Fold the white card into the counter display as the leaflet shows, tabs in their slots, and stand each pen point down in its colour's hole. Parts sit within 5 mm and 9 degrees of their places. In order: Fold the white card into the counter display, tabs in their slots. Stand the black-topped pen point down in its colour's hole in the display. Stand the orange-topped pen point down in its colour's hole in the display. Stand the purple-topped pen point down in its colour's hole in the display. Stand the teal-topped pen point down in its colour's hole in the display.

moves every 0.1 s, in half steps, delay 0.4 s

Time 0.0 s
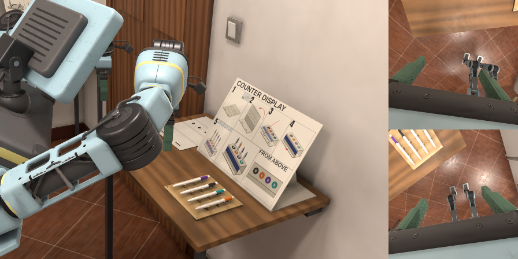C526 R495639521500600501522501403110e483601446 L441651611499600499522499402110e369609634

hold
R500494500e504506501 L500494500
R498482501e510508505 L500482500e496476495
R498464501e511502507 L500466500e493456492
R500452500501500497500e507490508 L500452500499500498500e491446490
R500448500e503482510 L497448499e493444490
R498452501e499478509 L497452499e493446492
R500458500e498474507 L500458500502500499500e496448493
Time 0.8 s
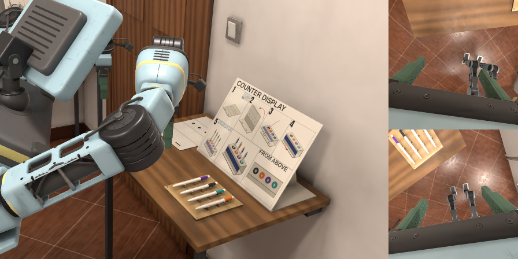C526 R495636521500600501522501403110e484602447 L441648611500600499522500403110e369607634

R500462500e497472505 L500462500e496450495
R500458500e495470506 L500460500e496448495
R500458500e494468506 L500458500e496446493
R500464500e493472504 L500462500e498448494
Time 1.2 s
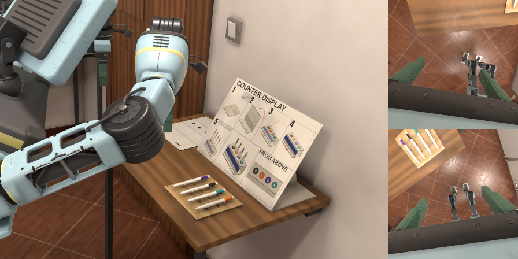C526 R495626521501600501522501403110e484598449 L441638611500600499522499403110e367595632

R500476500e495478504 L502472499e499448496
R503490501499500503500e497488503 L503488501499500503500e501458497
R504504501e501502504 L503502501
hold
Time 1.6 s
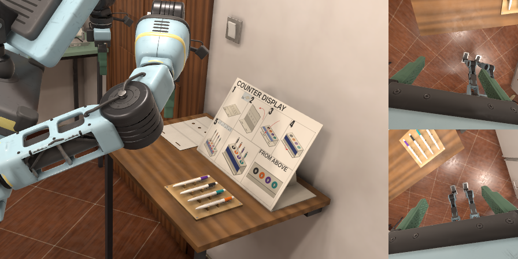C526 R495616521501600501522501403110e483592450 L441628611501600500522500403110e366584630

hold
hold
hold
B501501502
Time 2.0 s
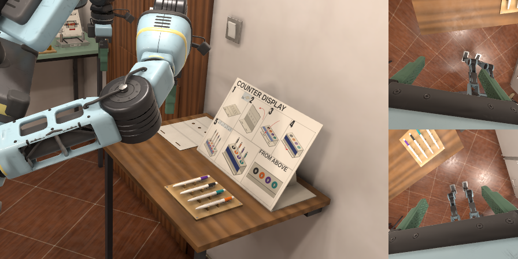C526 R495615521500600500522501403110e483589451 L441626611499600499522499403110e367575630

B505505510
B510510520
B516515531
B520521541
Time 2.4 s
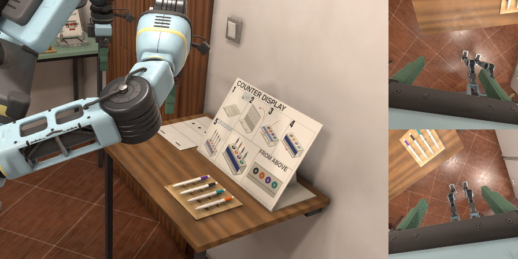C526 R495615521500600501523501403110e483590451 L441626611499600499522499403110e367576630

B525526551
B528529558
B531533565
B533536571
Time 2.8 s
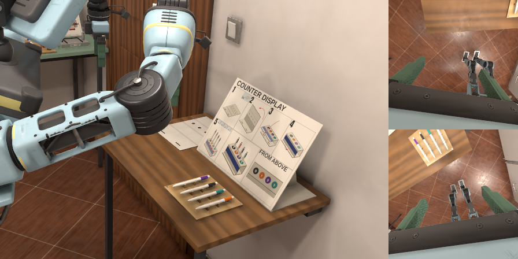C526 R496614535500600501529501404110e488589461 L436626621499600499529500404110e362576633

B535538575
B536539577
B537540577
B536539576
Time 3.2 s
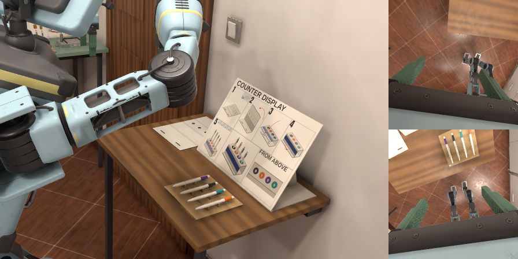C526 R496615571500600501546501411110e500589495 L421626645500600499546500411110e347576644

B535538575
B533536571
B531533566
B528530559
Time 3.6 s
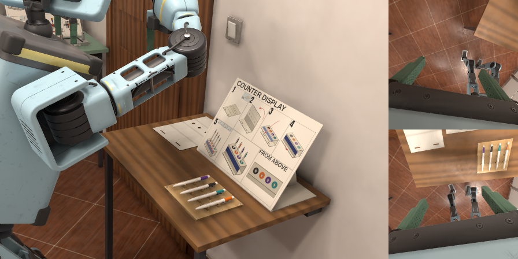C526 R487615612500600500563501422110e506589543 L399626669500600499563499422110e324576653

B525526551
B521521542
B516515532
B510510522
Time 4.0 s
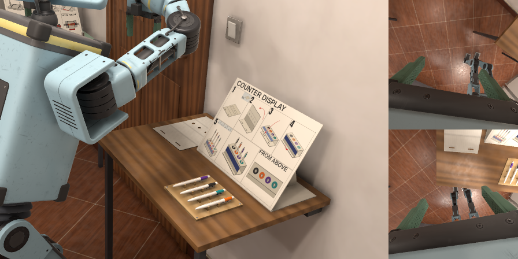C526 R466615655500600500580500439110e502589588 L367626690500600499579499439110e300576656

B505505511
hold
hold
hold
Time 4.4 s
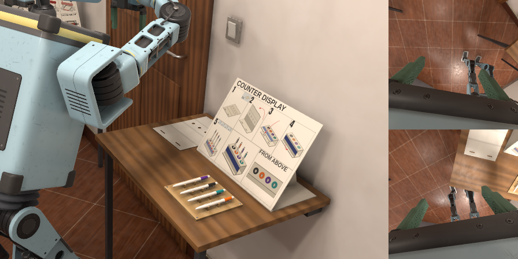C526 R452615675500600500586500449110e495589615 L350626698500600499586499449110e286576656

hold
hold
R513514502500510500500e512498492 L490516488497508499460
R528528502500522500500e524496484 L484532476497514497460
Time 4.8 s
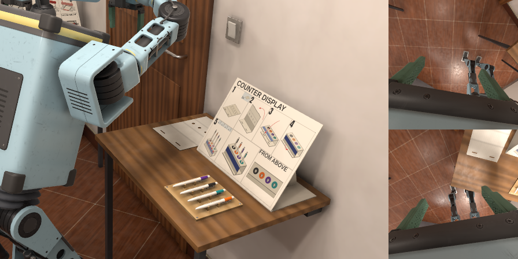C526 R451614676500600500587500450110e494589619 L348626698500600499587499450110e284576656

R532532501500526500500e528494481 L481540472496516495460
R530532501500524500500e524492482 L481538472496516495460
R530530501500524500500 L481536472496516495460
R532532502500524500500e519490481 L481536474496516495460e474576496
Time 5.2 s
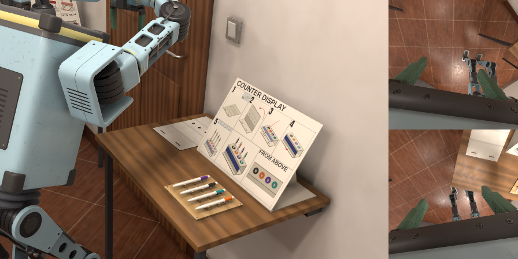C526 R453617676500600500584501446110e495589618 L347628696501600498585498447096e283577656

R530532503500524500500e517490482 L483536474495516497470e481546487
R539538503500532500500e522506485 L484542467495520497500e482496464
R553552502500544500500e531522484 L485554459494528494500e482458443
R568568502500552500500 L488566454493534490500
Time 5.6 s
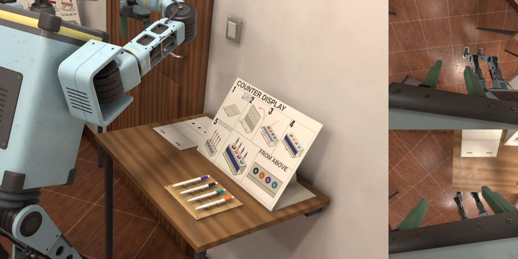C526 R460624677500600500572500431110e500589615 L343636690505600495577493437039e275593656

R576578503500558500500 L509568455492538488500
R581588506500566500500 L534564462491542486500e497534518
R584590507500568500500 L567556473493542483500e511580562
R582586508500564500500 L591544484495540483500
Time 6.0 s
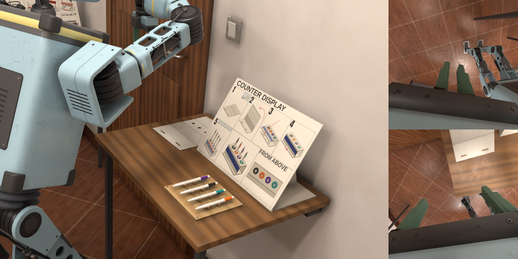C526 R470634677500600500550500414110e505590611 L340647683508599490564487425016e271595648

R575576506499558498500 L600534492495536485500
R570572503499556498500 L601528494495532485500e569634594
R566568504502554499500 L603526495495532485500e583614583
R575578504502558499500 L616528495497536482500e602604577
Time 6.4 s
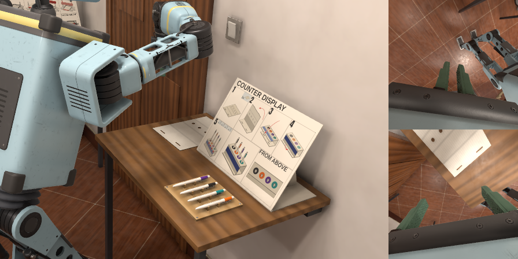C526 R487652678499600500504500400110e513599607 L350659675515597482537477410016e270601651

R583586505500566500500 L628532495498540480500e616598569
R588594506499568498500 L634534494497542478500
R581592506499564498500 L634532494499542475500
R558586505502546499500 L634532494500540473500
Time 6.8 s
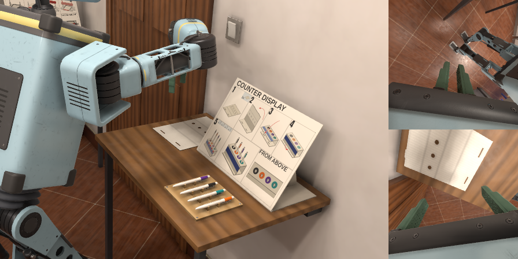C526 R502668680500600500463500407110e517607604 L372666674520594473509471405016e284629671

R532580502502526499500 L632532494500540473500
R511560503501512497500 L633532496500540473500
R503538501 L633534496502538472500
R500516500 L633534496503536470500
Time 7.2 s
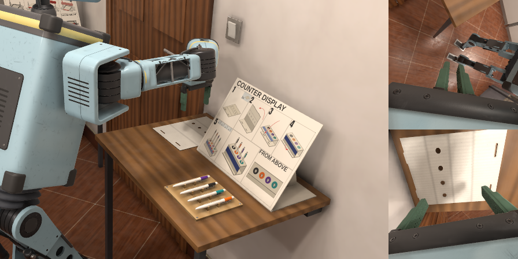C526 R520688681500600499424499435110e517617605 L400672673526590464475471408016e311648684

L633532496502536468500
L631532497502536468500
L625538497503534470500
L594550498503524476500
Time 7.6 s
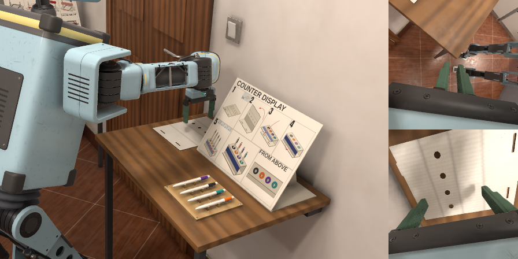C526 R523699681501600500419501442110e515625607 L429679672532584456444479420016e336658686

R498500501 L558560499503514484500
L526556502501506491500
L508540504
L499522503
